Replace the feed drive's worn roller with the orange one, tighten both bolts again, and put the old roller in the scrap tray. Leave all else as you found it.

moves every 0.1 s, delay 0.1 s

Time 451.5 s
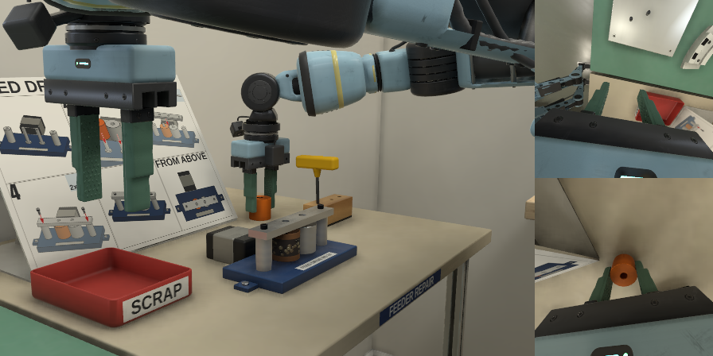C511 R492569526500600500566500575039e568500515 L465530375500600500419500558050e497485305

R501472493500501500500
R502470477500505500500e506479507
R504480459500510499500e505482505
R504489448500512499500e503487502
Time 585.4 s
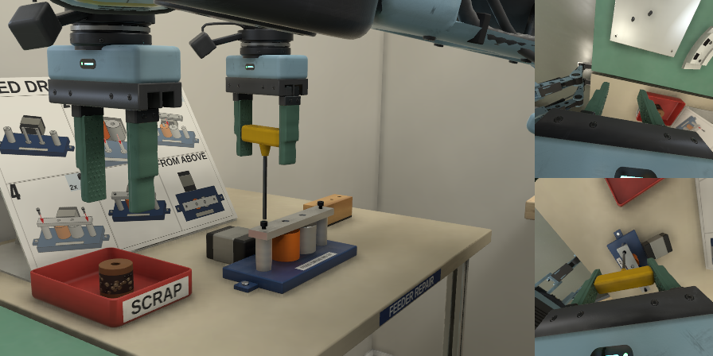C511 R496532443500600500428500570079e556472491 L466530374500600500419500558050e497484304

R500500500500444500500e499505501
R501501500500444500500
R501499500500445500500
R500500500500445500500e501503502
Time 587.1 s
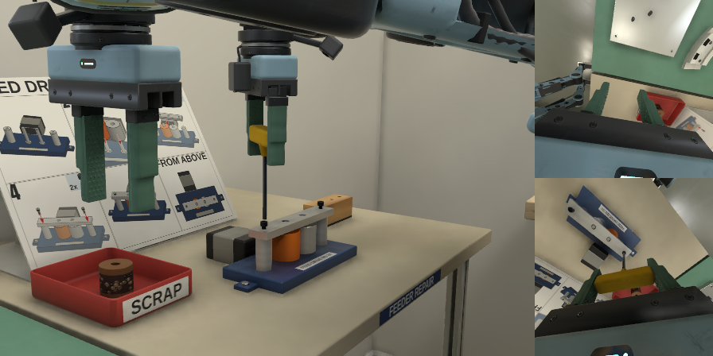C511 R496532443500600500532500405079e555480493 L466530374500600500419500558050e497484304

R500500500
R500501500
R500502500
R500503500
R500503500
R500504500
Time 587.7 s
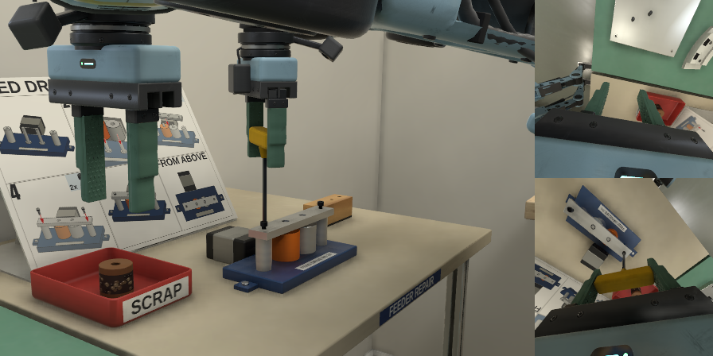C511 R496532443500600500532500405079e555480493 L466530374500600500419500558050e497484304

hold
hold
hold
R500501500500523500500
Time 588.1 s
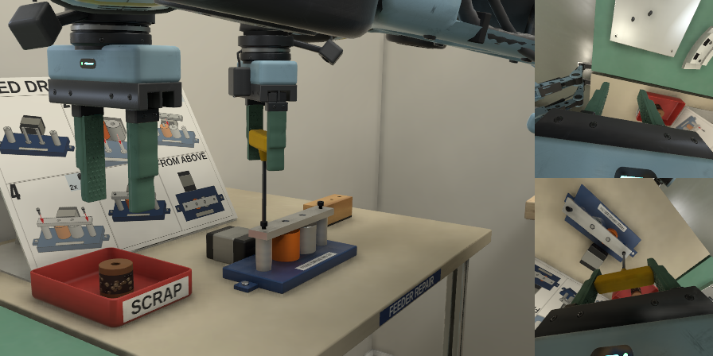C511 R495533443500600500532500405079e555481493 L466530374500600500419500558050e497484304

R501501500500546500500e501495500
R501501500500555500500
R501501500500555499500
R500501500500556499500e500496498
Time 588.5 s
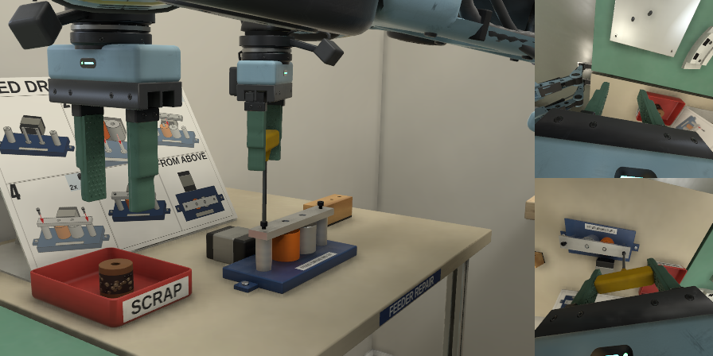C511 R496533443499600500470500405079e555479494 L466530374500600500419500558050e497484304

R500501500500556499500
R501501500500556499500
R501501500500555500500e500493498
R500501500500555499500
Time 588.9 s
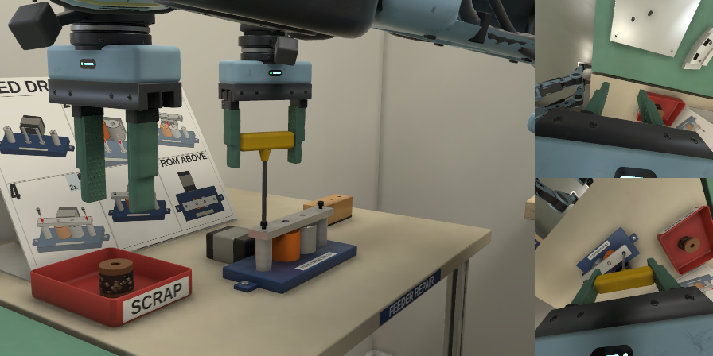C511 R496533443499600500409499458079e555478493 L466530374500600500419500558050e497484304

R500501499500556499500
R500501499500556499500e501495498
R500501499500556500500
R500501499500556500500e501494498
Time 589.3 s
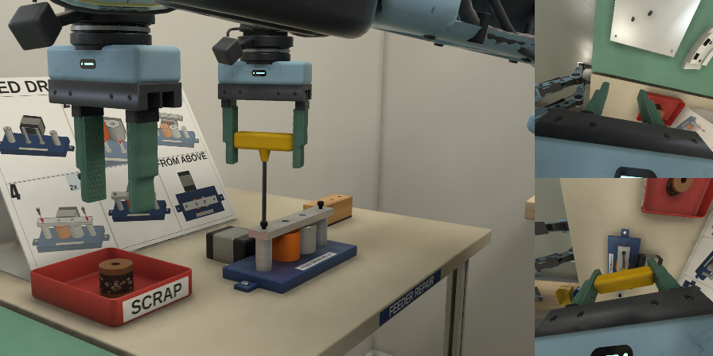C511 R495533443500600500408500538079e556475492 L466530374500600500419500558050e497484304

R500501499500555500500e501492497
R500501500499555500500
R500501500499556500500e501492498
R499501500499556500500
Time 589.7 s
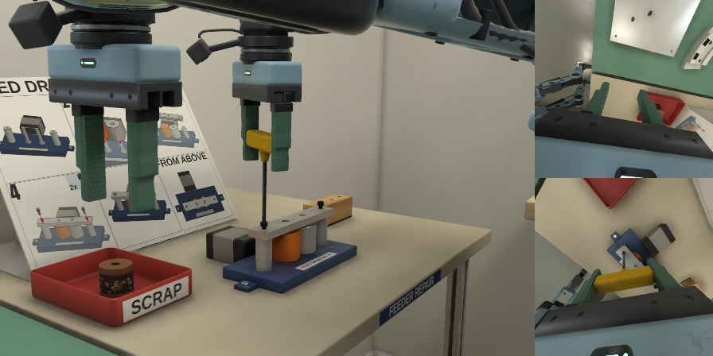C511 R495533443500600500465500594079e556472491 L466530374500600500419500558050e497483304

R499501500500556500500
R499501500500555500500e500493496
R499501500500555500500
R499501500500556500500
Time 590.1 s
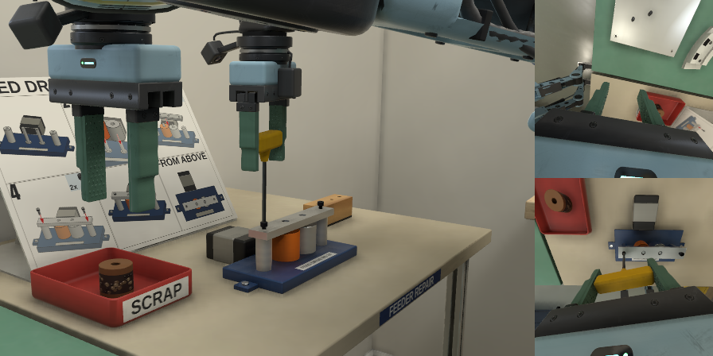C511 R495533443500600500545500589079e557469490 L466529374500600500419500558050e497484304

R500501500500556500500e503489496 Le500502500
R500501501500556501500
R500501501500556500500e503487494
R500501501500556500500
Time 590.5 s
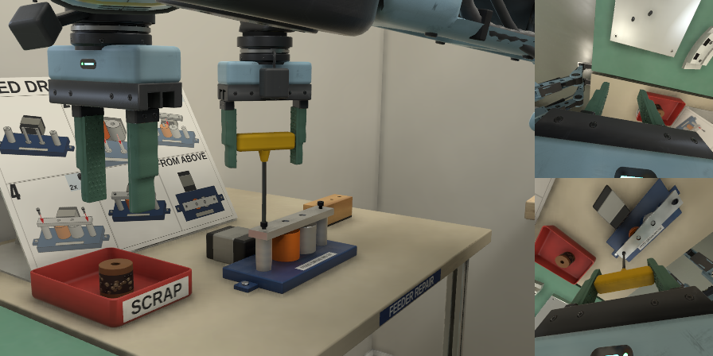C511 R495533443500600500596500527079e557465488 L466530374500600500419500558050e497484304

R500500500500552500500
R500497500501532500500
R500493500500508500500
R500493500500479500500
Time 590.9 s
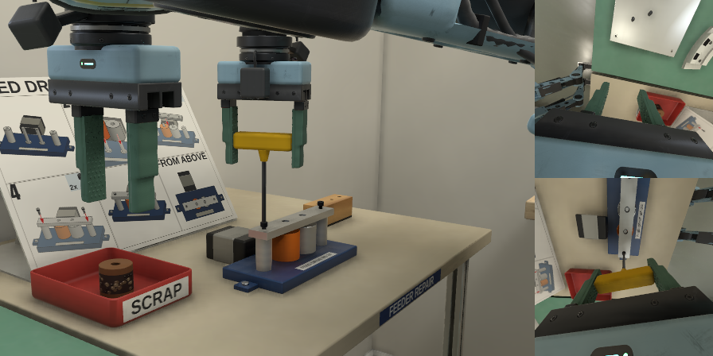C511 R495533443500600500595500469079e558462486 L466530374500600500419500558050e497484304

R500497500500457500500e499506504
R500500500500446500500
R499500500500444500500e498510505
R500501500500445500500
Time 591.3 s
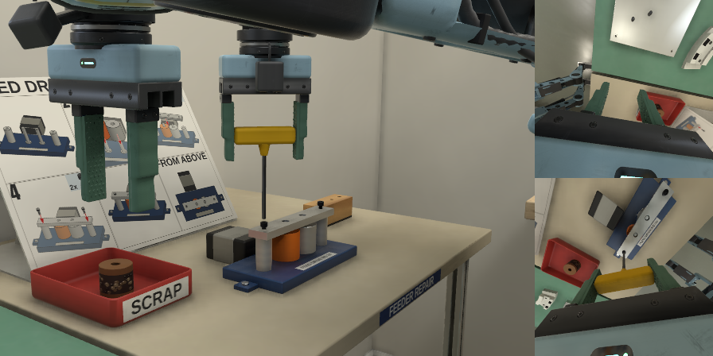C511 R495532443500600500595500531079e558464488 L466530374500600500419500558050e497484304

R500500499500445500500e498507502
R500500499500444500500
R500499499500444501500
R500500500500445500500e499508504
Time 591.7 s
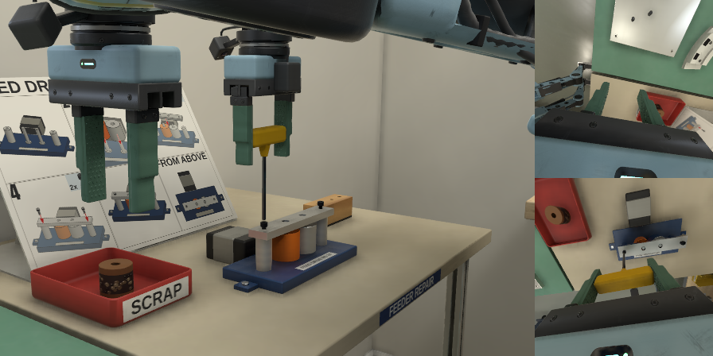C511 R495532443500600500542500591079e557468490 L466530374500600500419500558050e497484304

R500501500501445500500
R500501500501444500500
R501501500500444500500e499507503
R500500500500444500500
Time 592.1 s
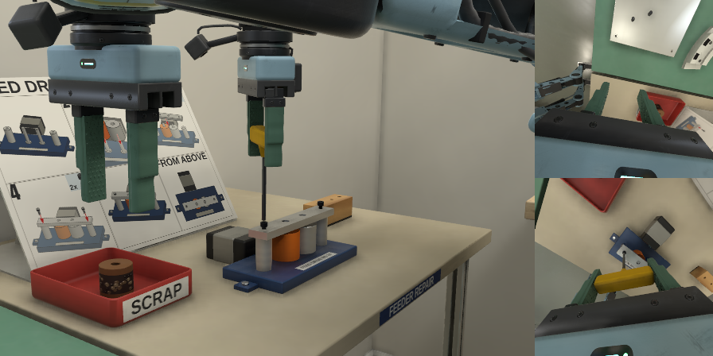C511 R495532443500600500462500593079e556472491 L466530374500600500419500558050e497484304

R500499500500444500500
R501500500500445500500e499506502
R501500500500445500500
R500500500501444500500e500504501
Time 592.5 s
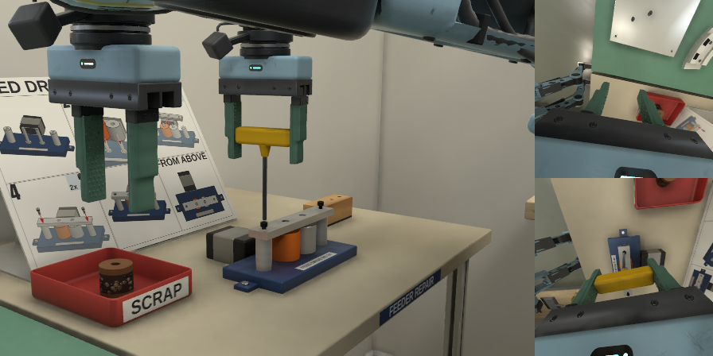C511 R496532443500600500407500536079e556475492 L466530374500600500419500558050e497484304

R500500500500444500500
R500500500500444500500e500506502
R500500501500444500500
R500500501500444500500e500503501
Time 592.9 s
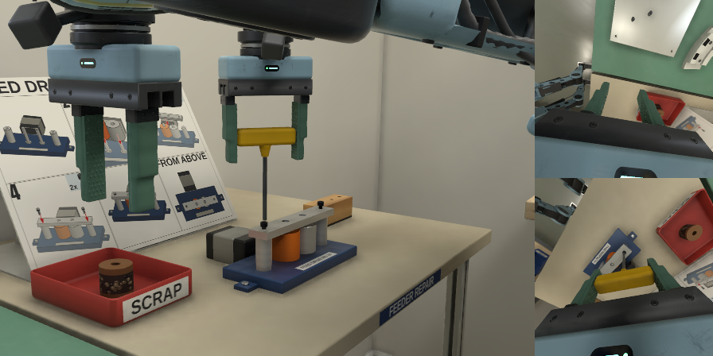C511 R496532443500600500411500455079e555477493 L466530374500600500419500558050e497484304

R500501501500445500500
R500500500500445501500
R500501500500444500500e500504501
R499500501500444500500
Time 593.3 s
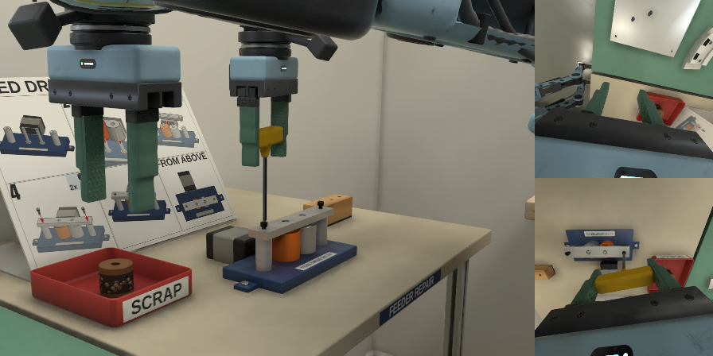C511 R496532443500600500472500404079e555480493 L466530374500600500419500558050e497484304

R499500500500448500500
R500502500500467500500
R500503500
R500503500
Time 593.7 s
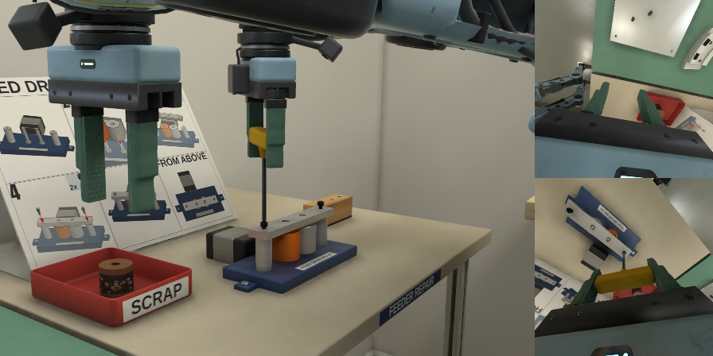C511 R495532443500600500532500405079e555481493 L466530374500600500419500558050e497484304

R500504500500500500500
Re500498500
hold
hold
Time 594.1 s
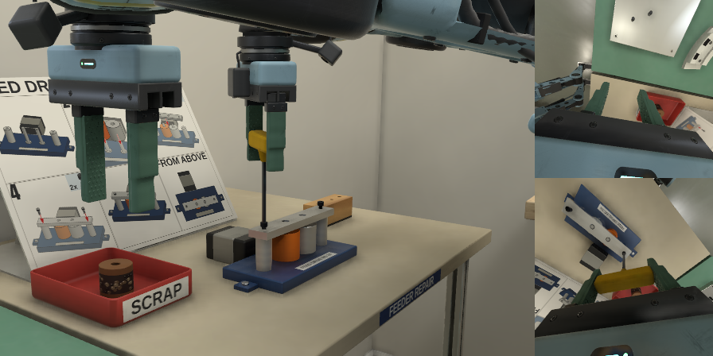C511 R495533443500600500532500405079e555482493 L466530374500600500419500558050e497484304

hold
R500501500500523500500
R501501500500546500500
R501501500500555500500e501494500
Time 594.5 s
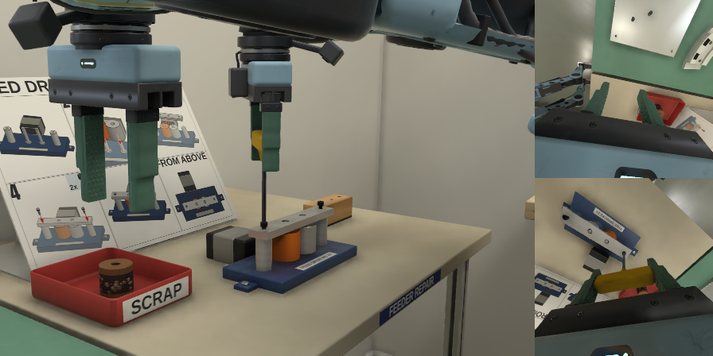C511 R495533443500600500510500400079e555481493 L466530374500600500419500558050e497484304

R500501500500555500500
R500501500500556499500
R500501499500556499500e500496498
R500501499500555500500
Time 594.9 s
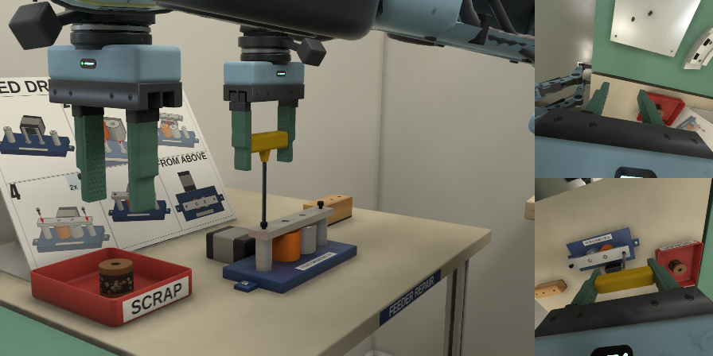C511 R495533443500600500434500425079e555480493 L466530374500600500419500558050e497484304

R501501499500555500500
R500501499500556500500e501493498
R500501499500556499500
R500501499500556499500
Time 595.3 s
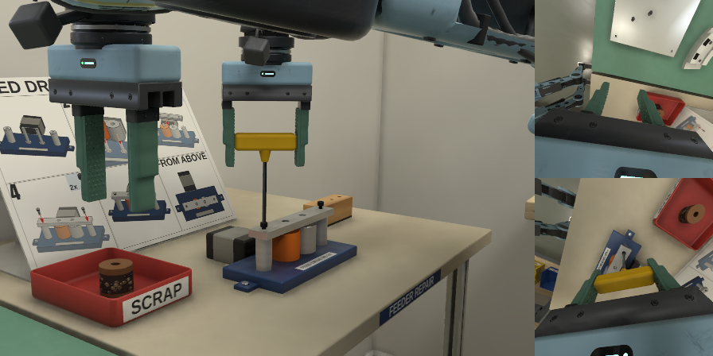C511 R496533443499600500401499487079e556477493 L466530374500600500419500558050e497484304

R500501500499555500500e501495500
R500501500499555500500
R500501499500556500500
R499501499500556500500e501492497
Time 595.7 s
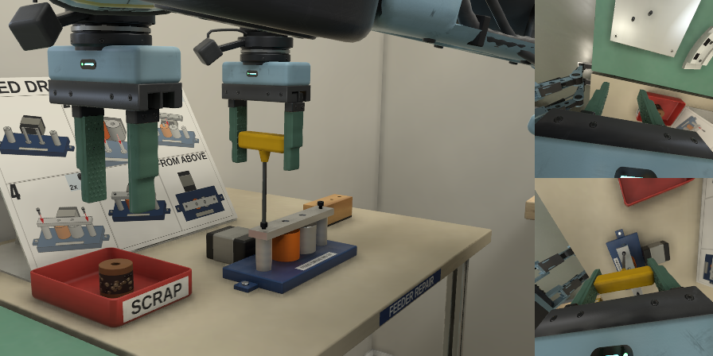C511 R495534443500600500430500572079e556475492 L466530374500600500419500558050e497484304

R499501500499556500500
R499501500499556500500
R499501500500555500500e501492497
R499501500500555500500
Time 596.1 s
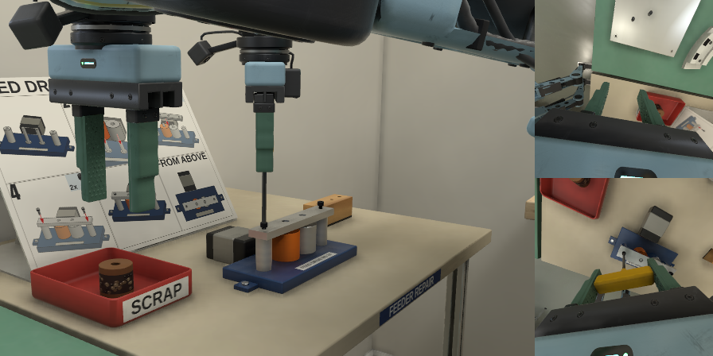C511 R495534443500600500506500600079e556472491 L466530374500600500419500558050e497484304

R500501500500556501500
R500501500500556501500e503490498
R499501501500556500500
R499501501500556500500
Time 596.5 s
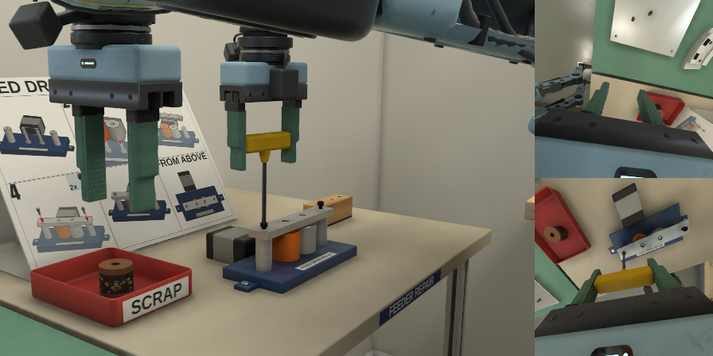C511 R495534443500600500577500564079e557468490 L466530374500600500419500558050e497484304

R500501501500556500500e502489495
R500501501500555501500
R500500500500552500500
R500497500501533500500
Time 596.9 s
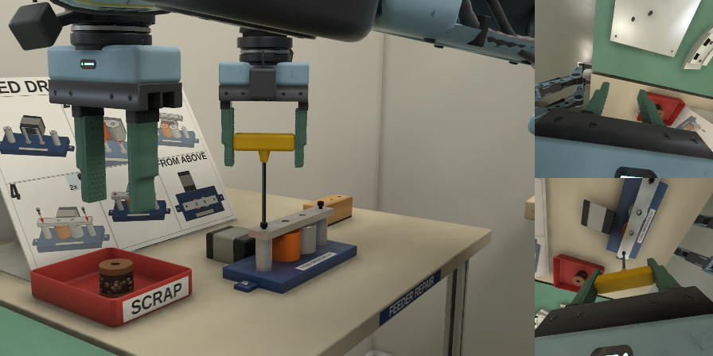C511 R495534444500600499599500487079e558464488 L466530374500600500419500558050e497484304

R500493500501508500500
R500493500500479500500e501499501
R500497500500456500500e500505504
R499500500500446500500
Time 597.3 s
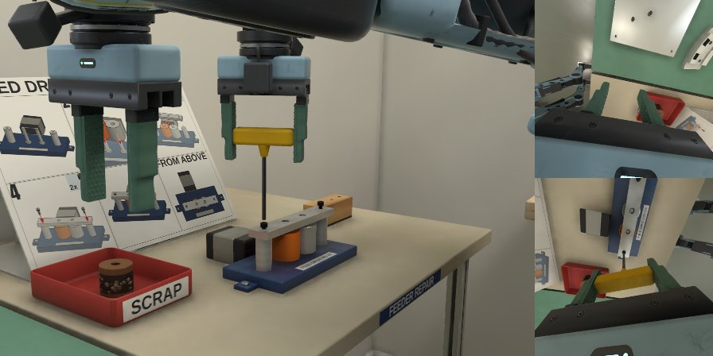C511 R495532443500600500599500490079e558463487 L466530374500600500419500558050e497484304

R499500500500445500500e498509504
R500500500500445500500
R500500499500444500500
R500501499500444500500e498509503
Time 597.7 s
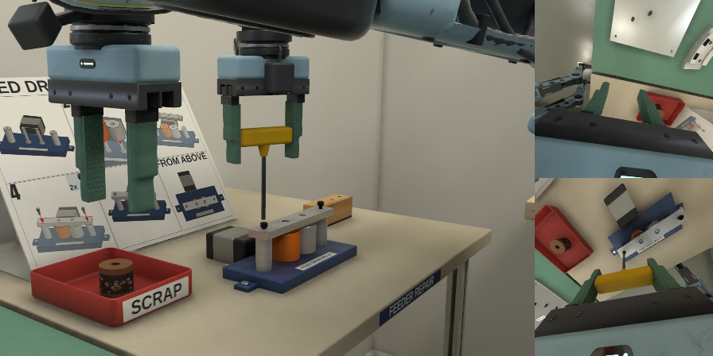C511 R495532443500600500575500566079e557467489 L466530374500600500419500558050e497484304

R500500500500445500500
R500500500500444500500
R501501500500444500500e499507503
R500500499500444500500
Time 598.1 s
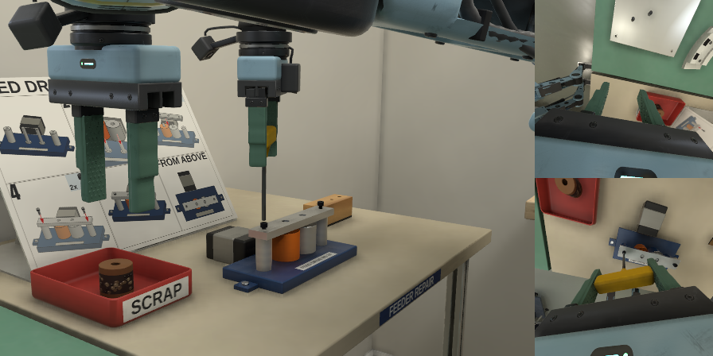C511 R495532443500600500502500600079e556471491 L466530374500600500419500558050e497484304

R500500499501445500500
R501500500501445500500e499505501
R501500500500444500500
R500500500500444500500 L500500500
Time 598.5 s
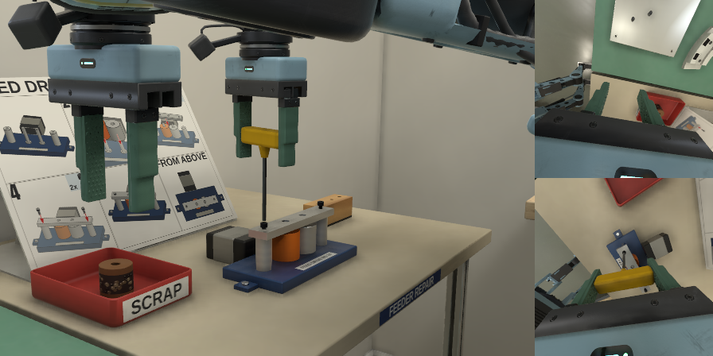C511 R495532443500600501429500570079e556474492 L466530374500600500419500558050e497484304

R500501500500444500500e500505502
R500500500500444500500
R501500501500444500500
R500500501500445500500e500506502
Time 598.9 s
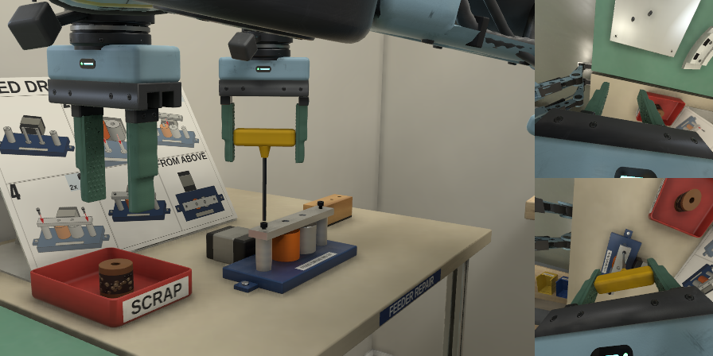C511 R495532443500600500400500494079e556476492 L466530374500600500419500558050e497484304

R500500500500445500500
R500500500500444500500e500504501
R500501500500444500500
R500499501500444501500e499502501
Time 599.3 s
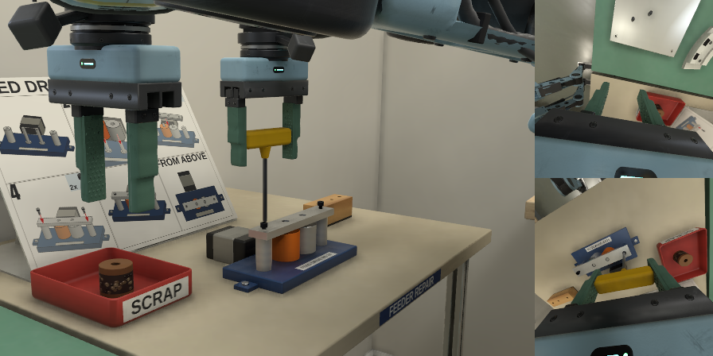C511 R496532443500600500436500423079e555479493 L466530374500600500419500558050e497484304

R500500501500444500500
R500500500500445500500
R499500500500448500500e499502499
R499502500500467500500
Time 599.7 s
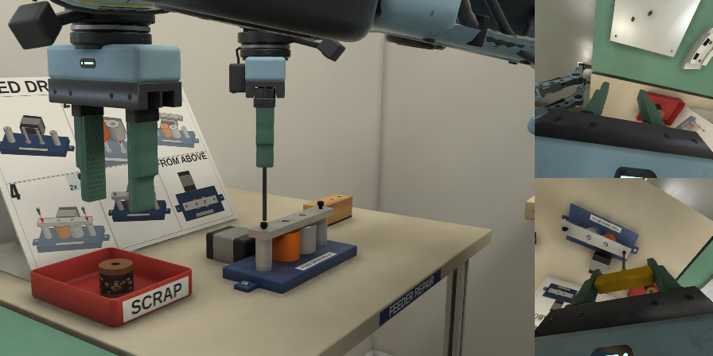C511 R496532443500600500512500401079e555481493 L466530374500600500419500558050e497484304

R500503500500488500500
R500504500
R500504500
hold
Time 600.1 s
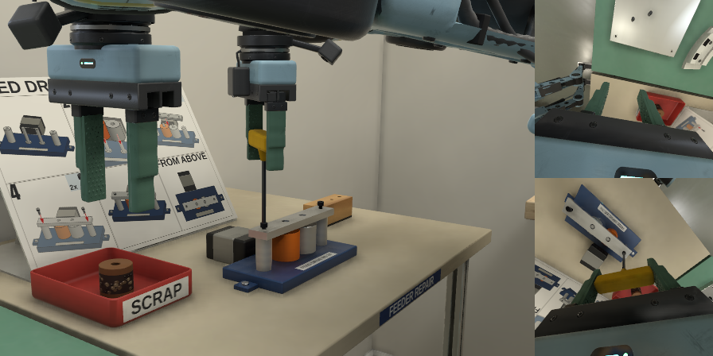C511 R495533443500600500532500405079e555482493 L466530374500600500419500558050e497484304

hold
R500501500500522500500
R500501500500545500500
R501501500500555500500e501494500
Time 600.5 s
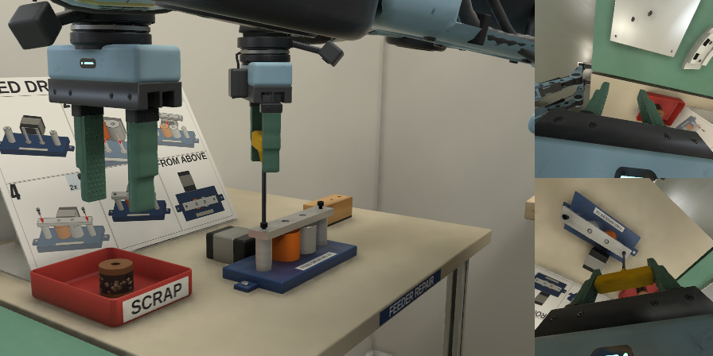C511 R495534443500600500511500401079e555482493 L466530374500600500419500558050e497484304

R501501500500556500500
R500501500500557500500
R500501500500556499500e500496498
R500501500500556500500
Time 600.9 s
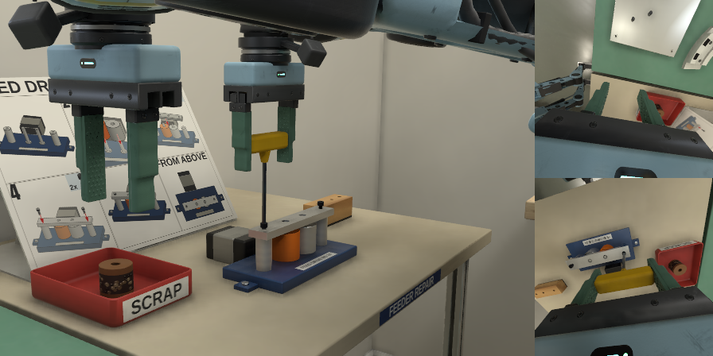C511 R495534443500600500434500425079e555480493 L466530374500600500419500558050e497484304

R501501499500556500500
R500501499500556500500e500495498
R500501499500555499500
R500501499499555499500
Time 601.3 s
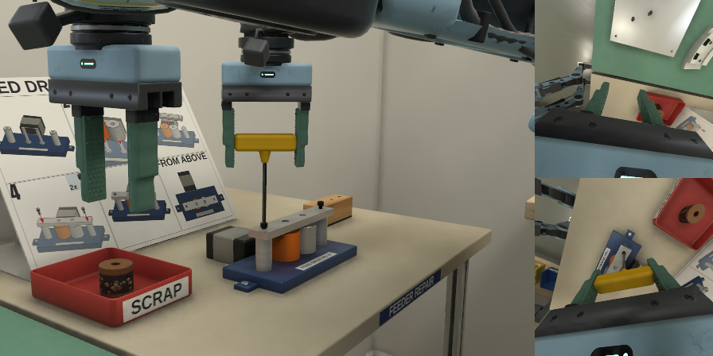C511 R495534443500600500400500498079e555478493 L466530374500600500419500558050e497484304

R500501500499556500500e500495499
R500501500499556500500
R500501499500556500500e501493498
R499501499500555500500
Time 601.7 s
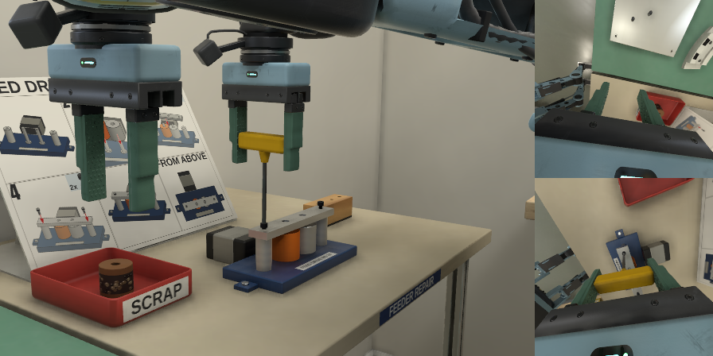C511 R495534443500600500431500572079e556476492 L466530374500600500419500558050e497484304

R499501500500555500500e501493498
R499501500499556500500
R499501500500556500500e502492498
R499501500500556500500
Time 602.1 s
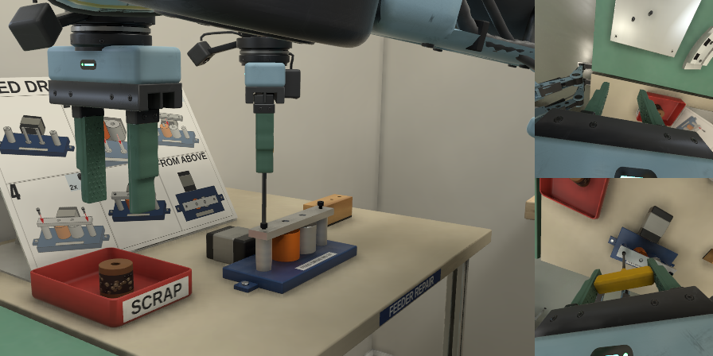C511 R495534443500600500506500600079e556473491 L466530374500600500419500558050e497485304

R500501500500556501500
R500501500500556501500e502493500
R499501501500555500500e502491498
R499501501500555500500
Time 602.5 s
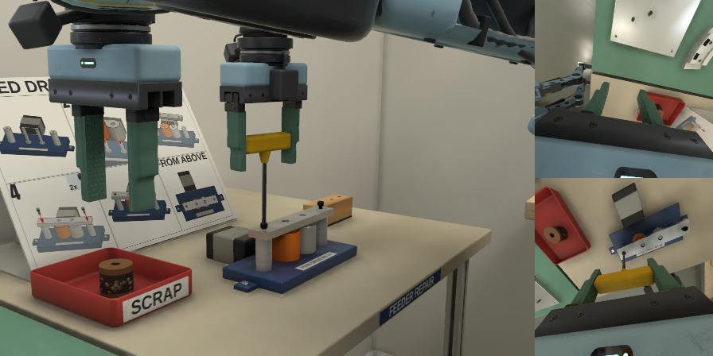C511 R495534443500600500577500563079e557470491 L466529374500600500419500558050e497484304

R500501501500556500500e503489496
R500501501500556501500
R500500501500552500500
R500497501500533500500
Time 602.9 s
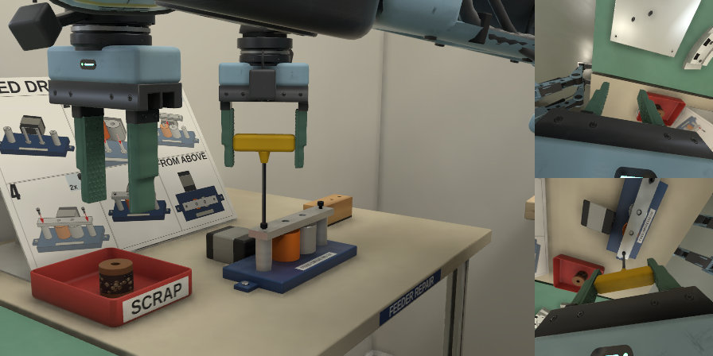C511 R495534443500600500599500487079e557466489 L466530374500600500419500558050e497484304

R500494500501508500500
R500493500501479500500e500499499
R500496500501456500500e499504501
R500500500500446500500e498509504
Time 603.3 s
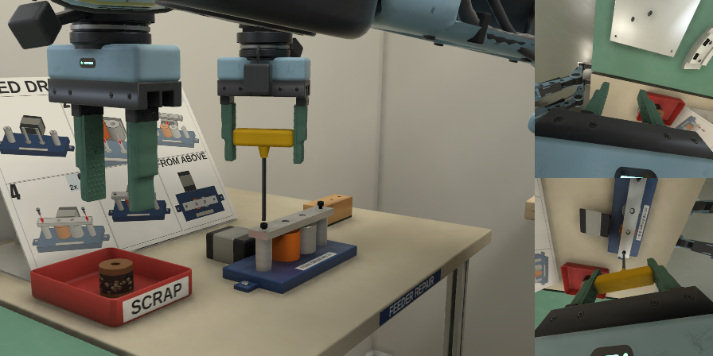C511 R495532444500600500599500490079e558464488 L466530374500600500419500558050e497484304

R499500500500445500500
R499500500500445500500e499508504
R500500499500444500500
R500500499500444500500
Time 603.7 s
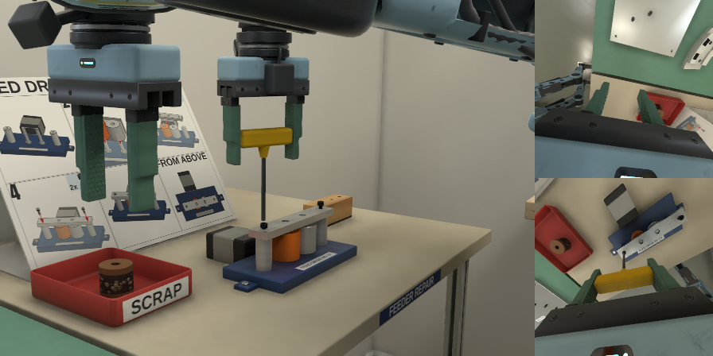C511 R495532443500600500575500566079e557468490 L466529374500600500419500558050e497484304

R500502499500445500500e498508502
R500500500500445500500
R501500500500444500500
R501499500500444500500e499506502
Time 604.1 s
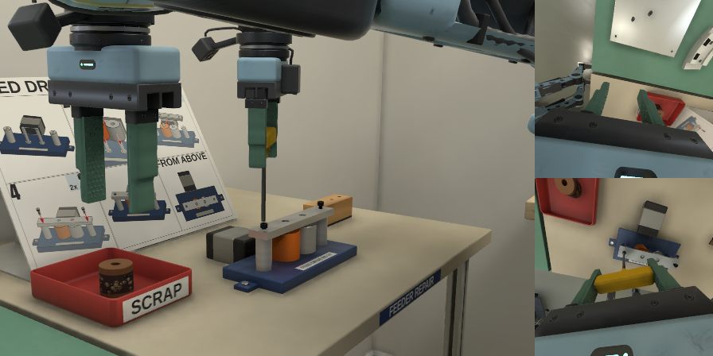C511 R495532443500600500503500600079e556472491 L466530374500600500419500558050e497484304

R500500500501444500500
R500500499501444500500e499505500
R501501499500444500500
R501500500500445500500e500504502
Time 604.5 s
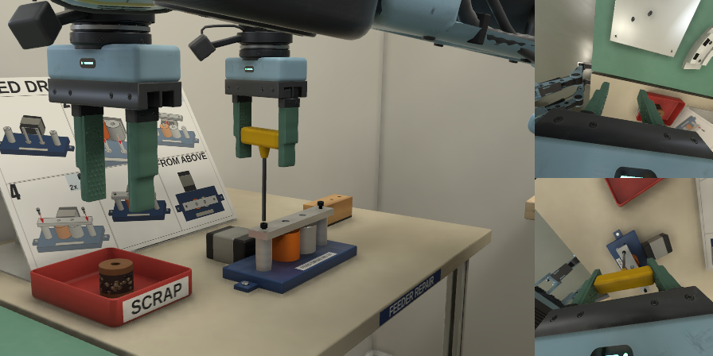C511 R495532443500600500428500570079e556475492 L466530374500600500419500558050e497484304

R500500500500445500500
R500500500500444500500
R500501500500444500500e499505501
R500500501500444500500
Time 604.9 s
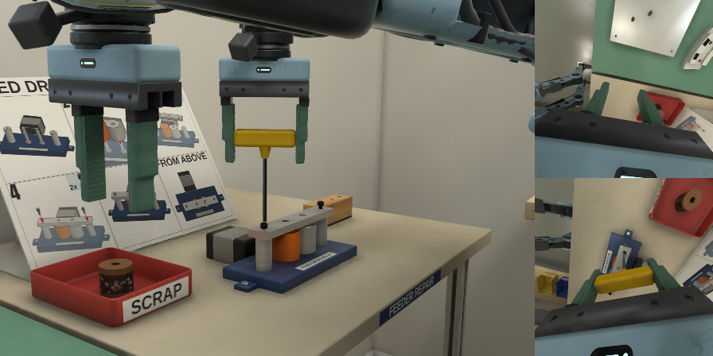C511 R496532443500600500400500495079e555478493 L466530374500600500419500558050e497484304

R500500501501444500500
R500500501500445500500e500504501
R500500500500445500500
R500500500500444501500e500501501
